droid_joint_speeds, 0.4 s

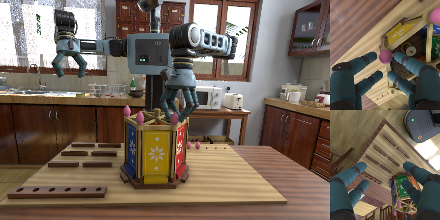R joints 80 69 -69 115 -87 93 81, 446 -257 342, 9 14 -99, -82 57 0, 60, tips 19 -38 131, 19 38 131, -19 38 131, -19 -38 131. L joints 81 35 -85 69 -98 84 -81, 594 223 235, 6 -2 -100, -42 -91 -1, 27, tips 19 22 130, 19 -21 131, -19 -11 128, -19 12 128. Torso joints 819. Base. Camera 1069 273 347, -96 -18 -20, -20 98 4

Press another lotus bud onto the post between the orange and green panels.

[0.00, -0.01, 0.00, 0.00, 0.00, 0.00, 0.00, 0.46, 0.000, 0.000, 0.000, 0.000, 0.000, 0.000, 0.000, 0.000, 0.000, 0.000, 0.000, 0.000, 0.05, 0.53, 0.05, 0.91, 0.06, 0.15, 0.37, 0.70, 0.000, -0.003, 0.002, 0.000, 0.000, 0.000, 0.000, -0.013, 0.003, 0.000, 0.012, 0.002, 0.000, 0.000, 0.000, 0.000]
